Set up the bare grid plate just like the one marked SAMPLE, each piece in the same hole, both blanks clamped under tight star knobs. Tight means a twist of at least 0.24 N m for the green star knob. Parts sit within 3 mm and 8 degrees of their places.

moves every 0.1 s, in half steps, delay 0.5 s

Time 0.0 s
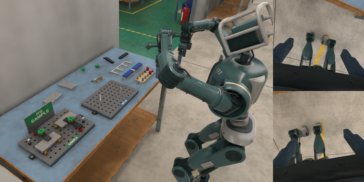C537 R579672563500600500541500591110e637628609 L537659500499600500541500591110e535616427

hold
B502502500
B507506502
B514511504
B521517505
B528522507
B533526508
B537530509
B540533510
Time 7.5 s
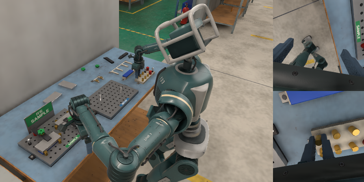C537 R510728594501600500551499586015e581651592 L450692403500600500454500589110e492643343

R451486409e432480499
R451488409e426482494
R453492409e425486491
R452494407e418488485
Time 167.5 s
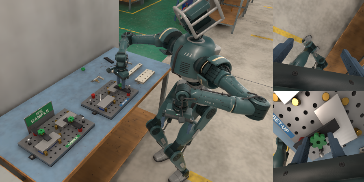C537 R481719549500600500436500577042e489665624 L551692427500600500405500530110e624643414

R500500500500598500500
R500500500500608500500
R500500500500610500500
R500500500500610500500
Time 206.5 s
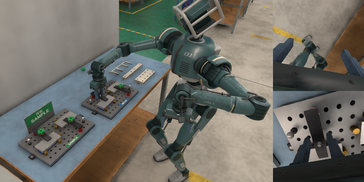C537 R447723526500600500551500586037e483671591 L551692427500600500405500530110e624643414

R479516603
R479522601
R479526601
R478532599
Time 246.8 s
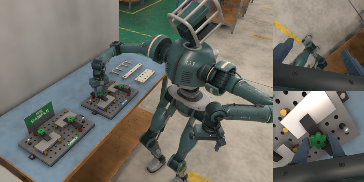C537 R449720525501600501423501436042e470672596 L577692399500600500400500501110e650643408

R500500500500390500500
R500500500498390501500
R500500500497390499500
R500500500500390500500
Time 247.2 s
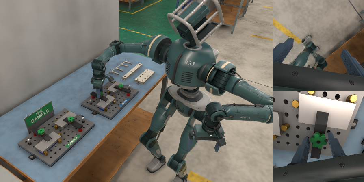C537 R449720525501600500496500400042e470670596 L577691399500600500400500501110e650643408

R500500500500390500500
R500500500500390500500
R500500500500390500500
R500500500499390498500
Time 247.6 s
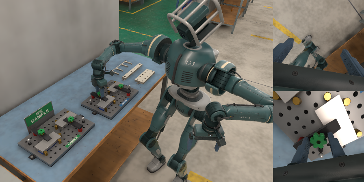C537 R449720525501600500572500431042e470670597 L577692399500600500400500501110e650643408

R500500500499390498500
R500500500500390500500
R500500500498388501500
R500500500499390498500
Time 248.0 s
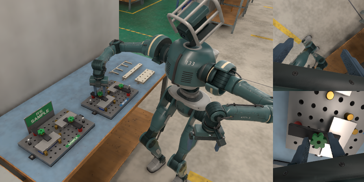C537 R449720525500600501600500507042e470669597 L577692399500600500400500501110e650643408

R500500500500390500500
R500500500500390500500
R500500500500390500500
R500500500499396498500
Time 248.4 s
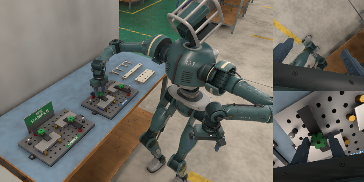C537 R449720525500600501561499579042e469668597 L577692399500600500400500501110e650643408

R500500500500436500500
R500500500500478500500
hold
hold
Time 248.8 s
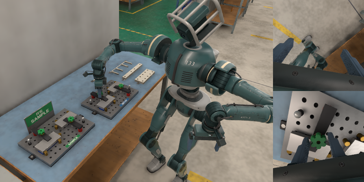C537 R449720525500600501482499598042e469667597 L577692399500600500400500501110e650643408

R500500500500524500460
R500500500500550500460
R500500500500576500460e500496500
R500500500500598500464
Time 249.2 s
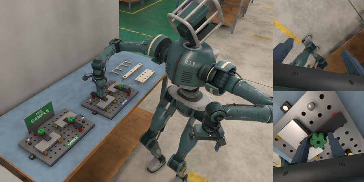C537 R449720525501600501446500584042e469667597 L577692399500600500400500501110e650643408

R500500500501608502500
R500500500503610501500
R500500500502610499500
R500500500502610499500
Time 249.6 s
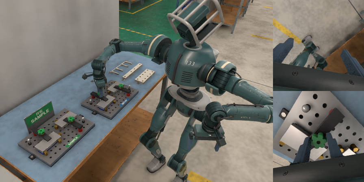C537 R449720525501600500469500595035e469667597 L577691399500600500400500501110e650643408

R500500500502610499500
R500500500502610499500
R500500500500610500500
R500500500500610500500
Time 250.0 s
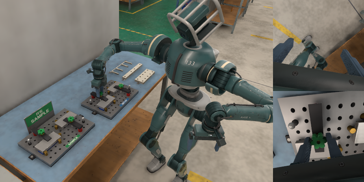C537 R449720525500600500548500588035e469667597 L577692399500600500400500501110e650642408

R500500500500610500500
R500500500502610499500
R500500500502610499500
R500500500500610500500e500500500
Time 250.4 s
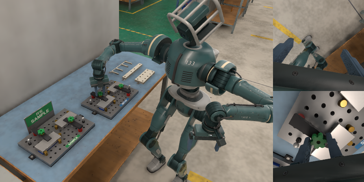C537 R449720525500600500597499524035e470668597 L577691399500600500400500501110e650642408

R498500501501610502500
R498500501501610502500
R498500501503610501500
R498500501503610501500
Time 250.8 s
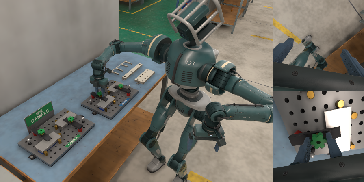C537 R449720525501600501583500444035e470669597 L577691399500600500400500501110e650642408

R498500501503610501500
R498500501502610499500
R498500501502610499500
R498502501502612499500e499502496
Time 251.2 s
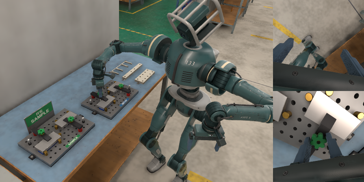C537 R449720525501600500514500401035e470670597 L577692399500600500400500501110e651643408

R498500501502610499500
R498500501502602499500
R500500500502564499500
R500500500502524499500
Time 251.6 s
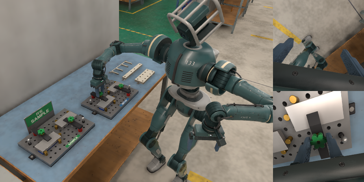C537 R449720525501600500436500423035e470671597 L577691399500600500400500501110e650642408

hold
hold
R500500500500476500510
R500500500500450500507
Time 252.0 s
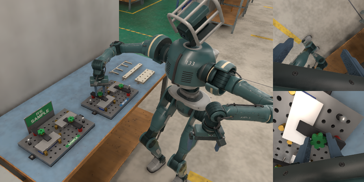C537 R449720525500600500401500489035e470671597 L577692399500600500400500501110e650643408

R500500500500424500500
R500500500499402498500
R500500500499392498500
R500502500500390500500
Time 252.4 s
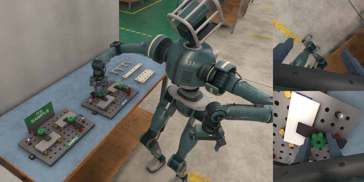C537 R449720525500600500400500491035e470672596 L577691399500600500400500501110e650643408

R500500500500390500500
R500500500500390500500
R500500500498390501500
R500500500498390501500
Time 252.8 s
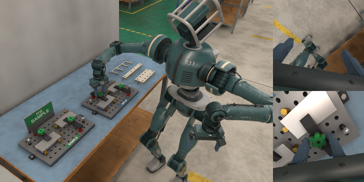C537 R449720525501600500425501434042e470671596 L577692399500600500400500501110e650643408

R501500502500390500500
R500500500500388500500
R500500500499388498500
R500500500499390498500
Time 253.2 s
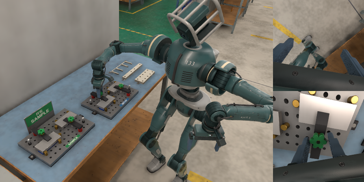C537 R449720525501600501498501400042e470670596 L577692399500600500400500501110e650643408

R500500500500390500500
R500500500498390501500
R500500500497390499500
R500500500500390500500
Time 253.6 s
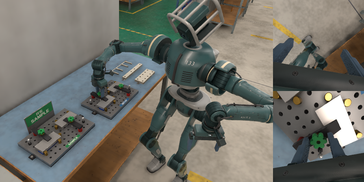C537 R449720525501600501574500433042e470669596 L577692399500600500400500501110e650643408

R498500501500390500500
R500500500500390500500
R500500500500390500500
R500500500499390498500
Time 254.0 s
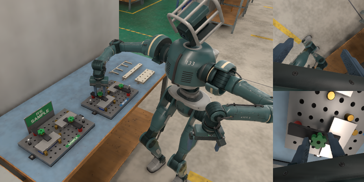C537 R449720525501600500600499509042e470669597 L577692399500600500400500501110e650643408

R500500500499390498500
R500500500500390500500
R500500500500390500500
R500500500500396500500
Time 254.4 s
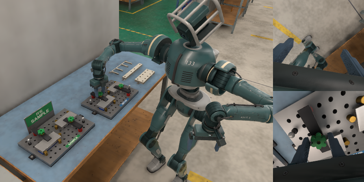C537 R449720525500600501560499580042e470668597 L577692399500600500400500501110e650643408

R500500500500434500500
hold
hold
hold
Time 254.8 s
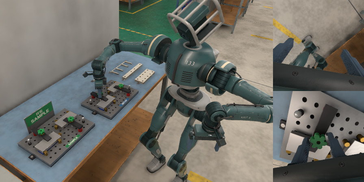C537 R449720525501600501481499598042e469667597 L577692399500600500400500501110e650643408

R500500500500522500460
R500500500500548500460
R500500500500574500462
R500500500500594500500
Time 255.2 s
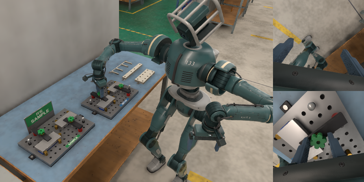C537 R449720525500600501444500583042e469667597 L577692399500600500400500501110e650643408

R500500500500602500500
R500500500500602500500
R498500501500602500500e500498500
R498500501501604502500
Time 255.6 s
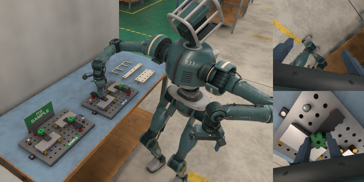C537 R449720525501600501466500594035e469667597 L577692399500600500400500501110e650643408

R498500501503604501500
R500500500502602499500
R500500500500604500500
R500500500500604500500
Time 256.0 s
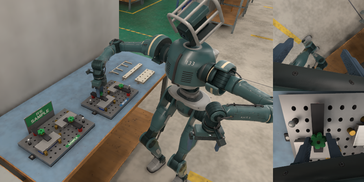C537 R449720525501600500541499591035e470668597 L577691399500600500400500501110e650643408

R500500500502604499500
R500500500502602499500
R500500500500602500500
R500500500500604500500
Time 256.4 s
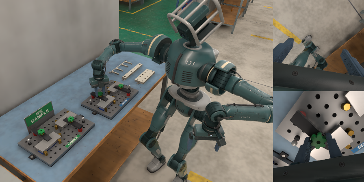C537 R449720525501600500593499536035e470668597 L577692399500600500400500501110e650642408

R500500500500604500500
R500500500500602500500e500500500
R500500500502602499500
R498500501502604499500
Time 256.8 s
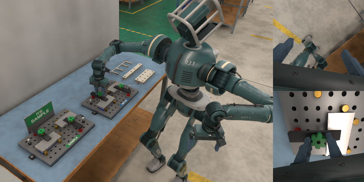C537 R449720525501600501591500459035e470669597 L577692399500600500400500501110e650642408

R498500501503604501500
R498500501503600501500
R500500500503582501500
R500500500503562501500
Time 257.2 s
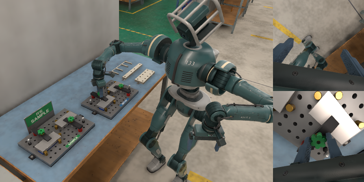C537 R449720525501600500536500407035e470670597 L577692399500600500400500501110e650643408

R500500500502554499500
R500500500502552499500
R500500500502552499500
R500500500500552500500
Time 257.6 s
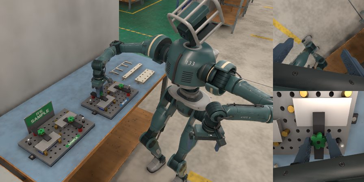C537 R449720525501600500462500407035e470671597 L577691399500600500400500501110e650643408

R500500500500552500500
R500500500500550500500e498494501
R500500500500538500500
R500500500500524500500
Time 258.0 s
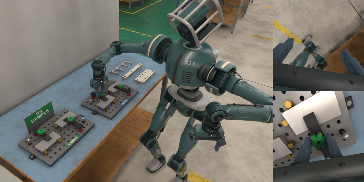C537 R449720525501600500428501430035e470671596 L577691399500600500400500501110e650643408

R500500500502520499500
R500500500502518499500
R500500500500518500500
R500500500500520500500
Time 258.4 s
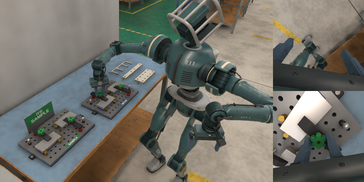C537 R449720525500600500408500461034e470671596 L577692399500600500400500501110e650643408

R500500500500532500500
R500500500500542500500
R500500500500530500500
hold
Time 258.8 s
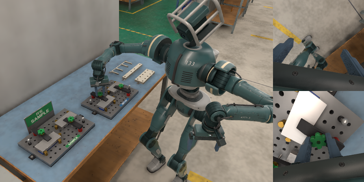C537 R449720525501600501403501475033e470671596 L577691399500600500400500501110e650643408

hold
R500498500500502500512
R500496500
R500484500
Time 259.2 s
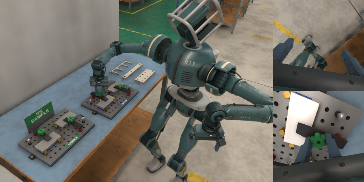C537 R449720525501600501400501498032e470672596 L577691399500600500400500501110e650643408

R502472499500498500500
R517462483500480500500
R534456465500460500500
R545458454500446500500
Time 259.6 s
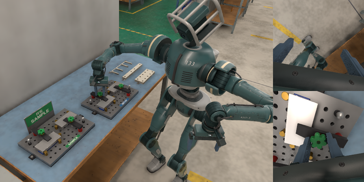C537 R449720525501600500400501500041e470672596 L577692399500600500400500501110e650643408

R548462451500440500500e480504450
R550466448500440500500e476486451
R551468448499440498500e476472449
R551468448499440498500e476466451
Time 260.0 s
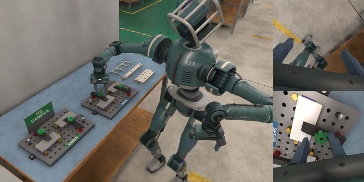C537 R452713522500600500401501490044e469671595 L577691399500600500400500501110e650643408

R551468448500440500500e477460447
R550470448500440500500e480458443
R548472449499442498500e484456444
R542476457499452498500e489458451
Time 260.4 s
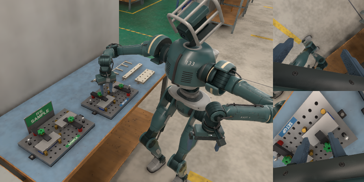C537 R462705512500600501415500448044e465671585 L577692399500600500400500501110e650643408

R532482470500464500500
R517490483500480500500
hold
hold
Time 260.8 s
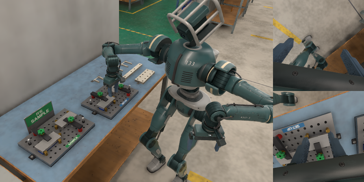C537 R473698500500600501447501415044e460663573 L577691399500600500400500501110e650643408

R500500500497500499500
hold
R500500500500500500500
hold
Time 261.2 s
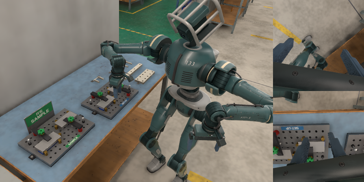C537 R479695495500600501468501405044e458657564 L577692399500600500400500501110e650643408

hold
hold
hold
hold
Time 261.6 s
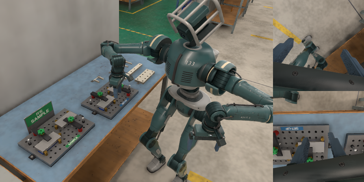C537 R479695495501600500468500405044e458657564 L577691399500600500400500501110e650643408

hold
hold
hold
hold
